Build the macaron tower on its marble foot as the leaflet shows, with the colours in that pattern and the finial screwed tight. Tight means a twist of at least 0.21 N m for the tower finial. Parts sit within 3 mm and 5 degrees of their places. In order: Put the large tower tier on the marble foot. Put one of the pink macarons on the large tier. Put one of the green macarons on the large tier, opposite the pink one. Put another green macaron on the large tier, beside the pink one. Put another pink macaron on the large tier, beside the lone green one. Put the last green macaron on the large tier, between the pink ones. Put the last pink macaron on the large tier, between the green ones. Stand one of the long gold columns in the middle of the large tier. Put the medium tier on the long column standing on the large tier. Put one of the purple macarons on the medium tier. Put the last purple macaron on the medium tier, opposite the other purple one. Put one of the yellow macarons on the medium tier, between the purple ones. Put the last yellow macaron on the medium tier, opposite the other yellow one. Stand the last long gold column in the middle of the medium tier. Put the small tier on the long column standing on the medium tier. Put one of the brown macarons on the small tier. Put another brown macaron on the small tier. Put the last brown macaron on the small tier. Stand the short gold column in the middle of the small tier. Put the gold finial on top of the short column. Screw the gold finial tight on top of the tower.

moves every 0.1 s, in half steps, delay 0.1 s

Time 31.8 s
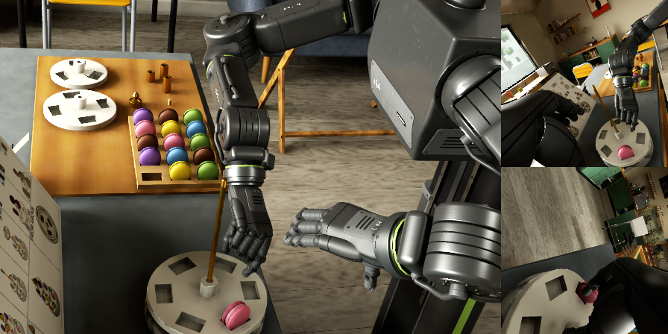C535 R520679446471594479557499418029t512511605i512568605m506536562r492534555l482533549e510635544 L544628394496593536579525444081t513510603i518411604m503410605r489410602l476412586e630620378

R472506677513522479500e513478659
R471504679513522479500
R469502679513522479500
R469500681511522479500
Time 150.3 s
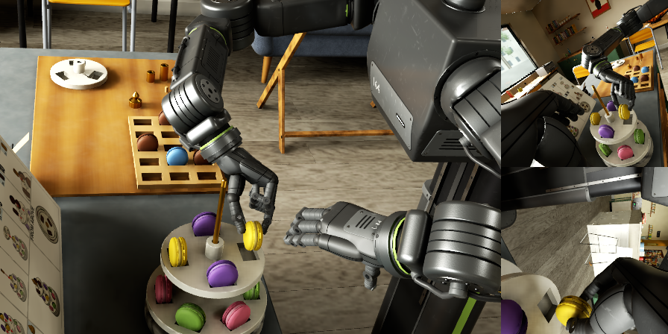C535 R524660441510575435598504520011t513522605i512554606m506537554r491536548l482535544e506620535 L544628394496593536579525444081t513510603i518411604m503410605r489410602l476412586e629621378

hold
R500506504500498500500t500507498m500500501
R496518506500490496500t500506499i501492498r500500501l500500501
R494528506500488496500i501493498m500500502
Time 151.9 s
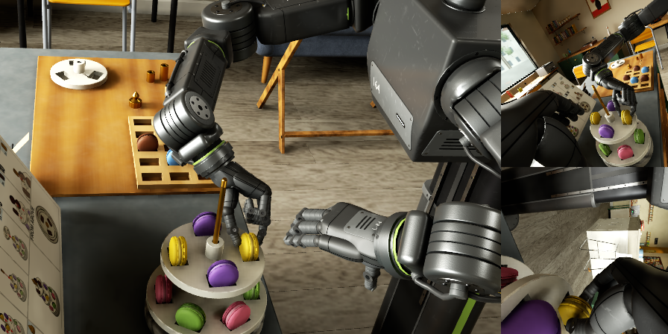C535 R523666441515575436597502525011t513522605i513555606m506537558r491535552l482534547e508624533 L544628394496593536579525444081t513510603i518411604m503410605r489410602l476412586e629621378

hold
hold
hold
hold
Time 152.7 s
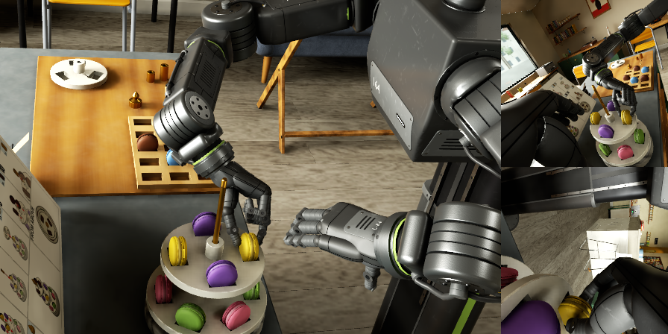C535 R523666441515575436597502525011t513522605i513555606m506537558r491535552l482534547e508624533 L544628394496593536579525444081t513510603i518411604m503410605r489410602l476412586e629621378

hold
hold
hold
R502500502
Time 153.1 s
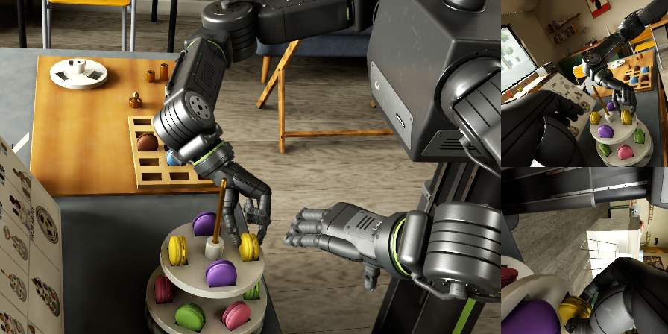C535 R523666441515575436597502525011t513522605i513555606m506537558r491535552l482534547e508624533 L544628394496593536579525444081t513510603i518411604m503410605r489410602l476412586e629621378

R502500502502504500500l500500501
R504500500502508500500
R504500498500512500500
R504498496500512500500t501504499
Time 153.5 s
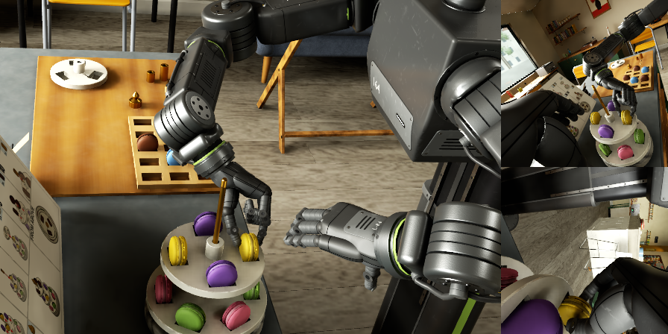C535 R523666441514576436597502524011t512522605i513555606m506537558r491535552l482534547e508624533 L544628394496593536579525444081t513510603i518411604m503410605r489410602l476412586e629621378

R504498498
hold
hold
hold
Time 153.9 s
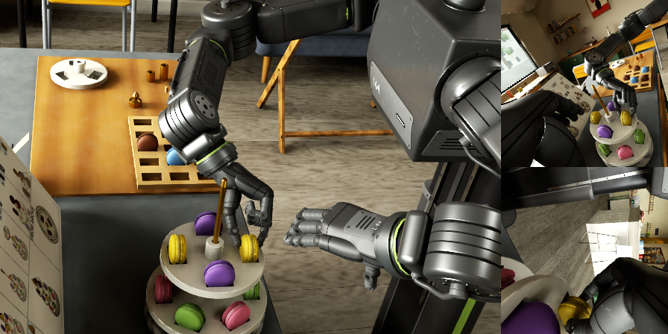C535 R523666440511576436598502519012t513521605i513554606m506537558r491535552l482534548e508624534 L544628394496593536579525444081t513510603i518411604m503410605r489410602l476412586e629621378

hold
hold
hold
R502500502498500500500t500504499i500497499
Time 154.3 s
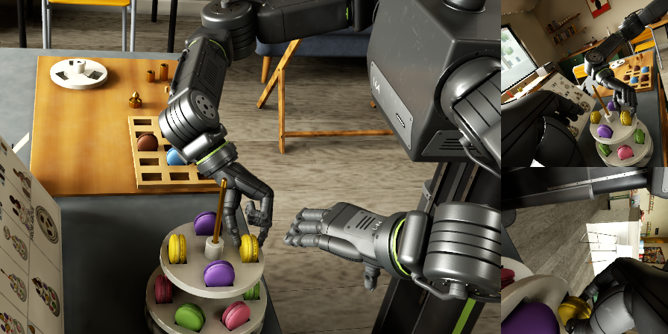C535 R523666440511576436598502518012t513521605i513554606m506537558r491535552l482534548e508624534 L544628394496593536579525444081t513510603i518411604m503410605r489410602l476412586e629621378

Rt500501500i500499500
Rt500499500i500501500
R502498502500500500500t500498500i500501500
R502496502t500498500i500502500
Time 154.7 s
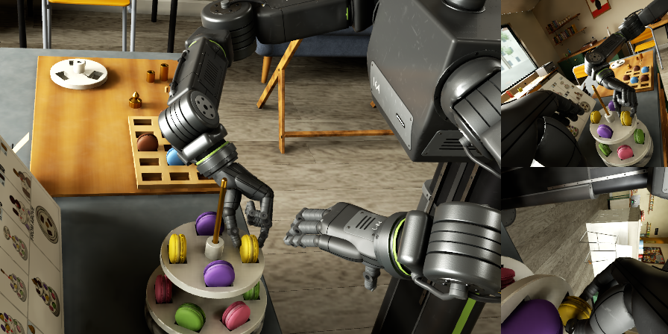C535 R523666440511575435598502518013t513521605i513555606m506537558r491535552l482534548e508625534 L544628394496593536579525444081t513510603i518411604m503410605r489410602l476412586e629621378

R502488502t500497500i500503500
R502466508502504500500t500495500i500507500r500500501e494478508
R499444520504510498500t500497500m500500502r500500502l500500501e487462521
R493434554512528497500t500499500r500499502e478446563
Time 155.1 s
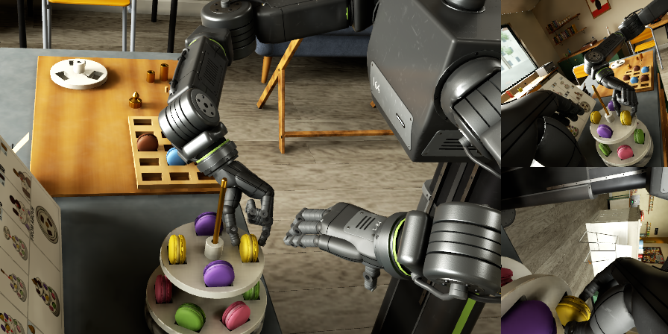C535 R523665440511576435598502518018t512517605i513559606m506537558r491535552l482534548e507624535 L544628394496593536579525444081t513510603i518411604m503410605r489410602l476412586e629621378

R487436591520548493500t500501500i500501500m500500503r500500502l501499502e477440611
R481450627527566488500l501500501e483436645
R477466649531578484500m500500502r500500501
R477482661529586480500l500500501
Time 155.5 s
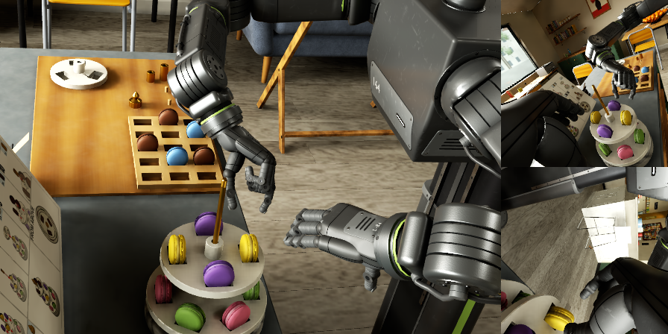C535 R521655451499581442600499496020t512517605i513562606m506537561r491534554l482533549e504614549 L544628394496593536579525444081t513510603i518411604m503410605r489410602l476412586e630620378

R474494663527588476500e536448674
R474502663526590473500r500500501
R472506663522590471500
R472510665520590469500
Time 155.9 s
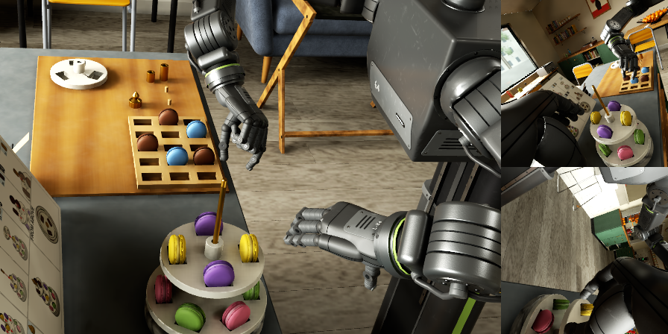C535 R516654477485590459586492450020t513517605i513562606m506537562r492534555l482533550e508606578 L544628394496593536579525444081t513510603i518411604m503410605r489410602l476412586e629620378

R470514667516590469500e607482657
R468516668512590467500
R468518668510592469500
R466520668506592468500
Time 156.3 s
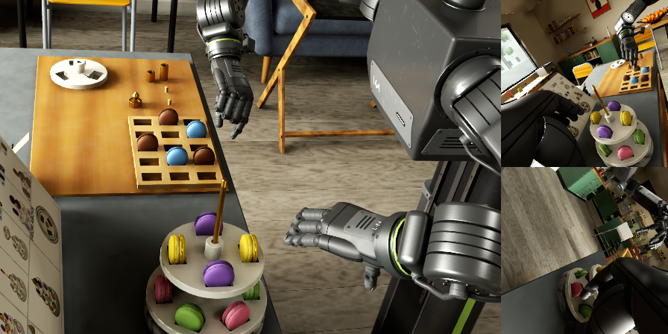C535 R510656504484596476550487414020t513517605i513562606m506537562r491534556l482533550e524602603 L544628394496593536579525444081t513510603i518411604m503410605r489410602l476412586e630620378

R466522670504592468500
R466524670500590468500
R466524672498590468500
R464526672496590470500e640518544
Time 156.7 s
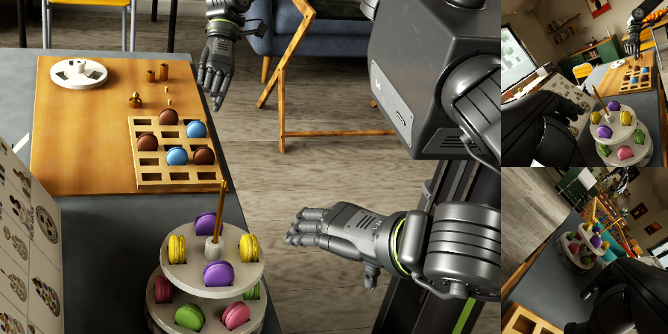C535 R505659530491598484500484401020t513517605i513562606m506537562r491534556l482533550e547605620 L544628394496593536579525444081t513510603i518411604m503410605r489410602l476412586e630620378

R464528674494590472500e626520529
R464528674492590473500
R464530674489588475500
R464532674487588475500
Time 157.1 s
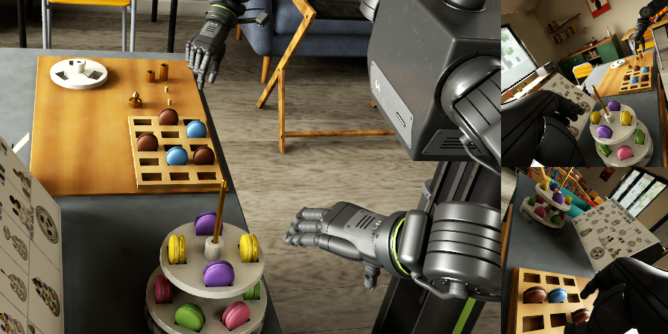C535 R499663557499598482451484414020t513517605i513562606m506537562r491534556l482533550e568608627 L544628394496593536579525444081t513510603i518411604m503410605r489410602l476412586e629620378

R464532674485588477500
R462534674483588479500e546506501
R462536672483588481500e530506500
R460540672481590481500e514508499
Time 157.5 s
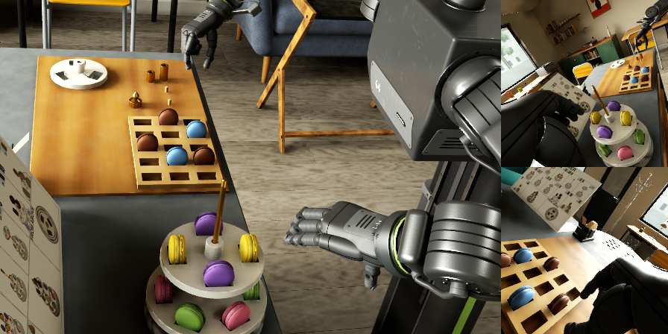C535 R493668584502596473415487449020t513517605i513562606m506537562r491534556l482533550e579608628 L544628394496593536579525444081t513510603i518411604m503410605r489410602l476412586e629620378

R458542670479590483500e498502500
R456548664477590485500
R455556652477588489500
R455560622478580493500
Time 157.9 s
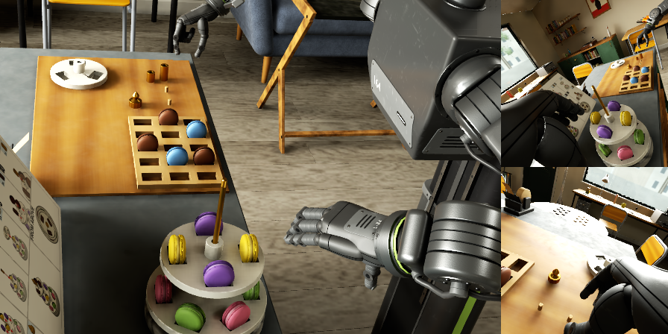C535 R486674610496592462400494496020t513517605i513562606m506537562r491534556l482533550e580609628 L544628394496593536579525444081t513510603i518411604m503410605r489410602l476412586e629620378

R459562586482570495500
R467556546486554497500
R477546515492536500500
R488530499496520500500
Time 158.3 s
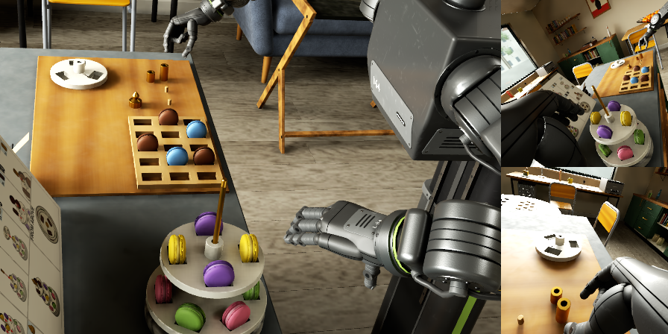C535 R478683625483587455406500535020t513517605i513562606m506537562r491534556l482533550e572609627 L544628395496593536579525444081t513510603i518411604m503410605r489410602l476412586e629620378

hold
R500506500
hold
hold
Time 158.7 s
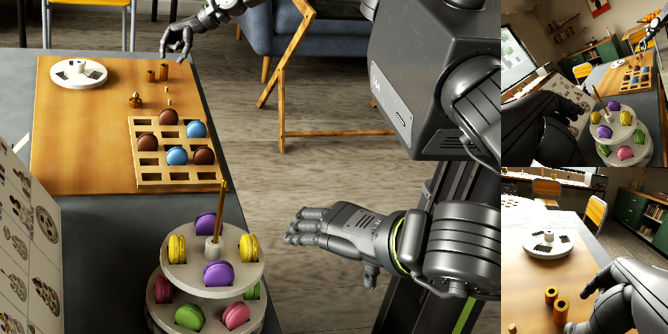C535 R476687625479587455410501543020t513517605i513562606m506537562r491534556l482533550e569609627 L544628394496593536579525444081t513510603i518411604m503410605r489410602l476412586e629620378

hold
R493510490502500502500
R487520479
R484526471
R486526473
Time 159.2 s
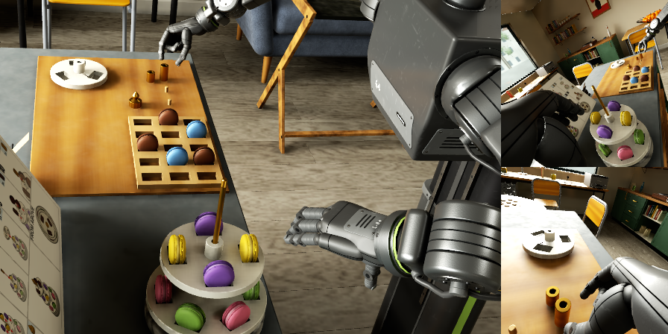C535 R475688624479587455410500543020t513517605i513562606m506537562r491534556l482533550e567609627 L544628394496593536579525444081t513510603i518411604m503410605r489410602l476412586e629620378

R491518481
R497510490
hold
hold
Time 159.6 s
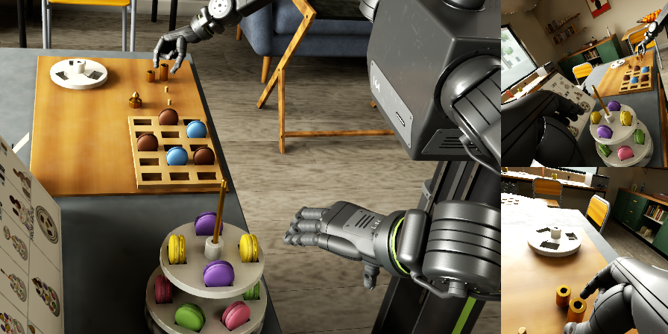C535 R473692620479587455410500543020t513517605i513562606m506537562r491534556l482533550e563610626 L544628394496593536579525444081t513510603i518411604m503410605r489410602l476412586e629620378

hold
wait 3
R500498498
hold
hold
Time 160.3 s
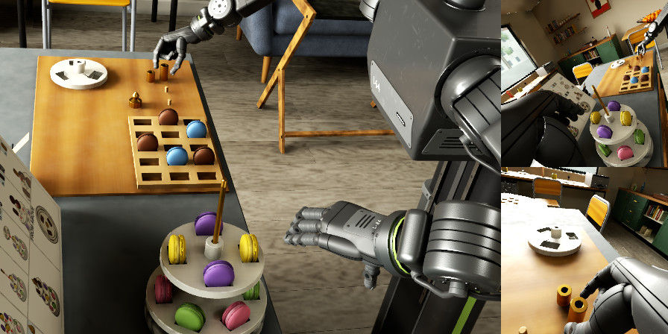C535 R473692620479587455410500543020t513517605i513562606m506537562r491534556l482533550e563610626 L544628394496593536579525444081t513510603i518411604m503410605r489410602l476412586e629620378

R502498498
hold
hold
hold
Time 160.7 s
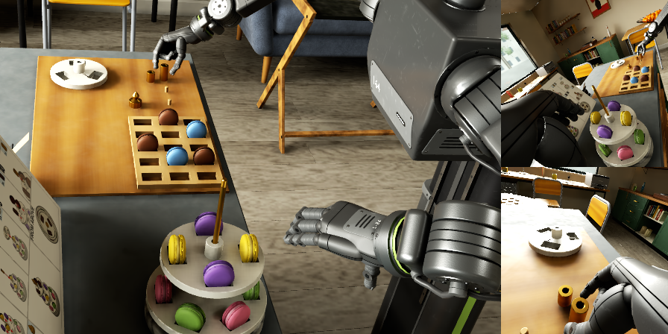C535 R473692620479587455410500543020t513517605i513562606m506537562r491534556l482533550e562609626 L544628394496593536579525444081t513510603i518411604m503410605r489410602l476412586e629620378

Rt500506500i500493500
hold
Ri500492500
Rt500505500i500492500
Rt500505500i501492500
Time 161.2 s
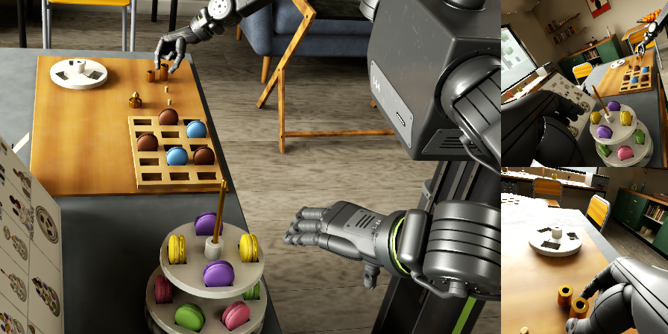C535 R473692620479587455410500543012t513522605i513556606m506537562r491534556l482533550e563609626 L544628394496593536579525444081t513510603i518411604m503410605r489410602l476412586e629620378

Ri501492499
Rt500503499i501493498
Rt500507498i501490497m500500498r500500498l500500498
R502490498t501507498i501491497m500500497l501500498
